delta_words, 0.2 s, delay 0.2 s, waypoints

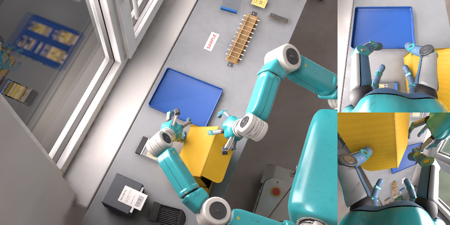R 140 1609 638, -36 87 32, -20 -41 89, 94, tips 0 -61 119, 46 0 123, 0 46 123, -46 0 123. L -11 1707 701, 31 71 63, 85 -50 15, 65, tips 0 40 123, 39 0 123, 0 -39 123, -40 0 123. Base. Camera 1808, -3 92 40, 100 3 0

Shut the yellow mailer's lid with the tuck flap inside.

R left 1 down 1 tipaway 0 close 5t500506503i501500500m500501500r499500500 L right 0 tipaway 0 open 1t500500500i500500500m500500500r499500500 B500500500
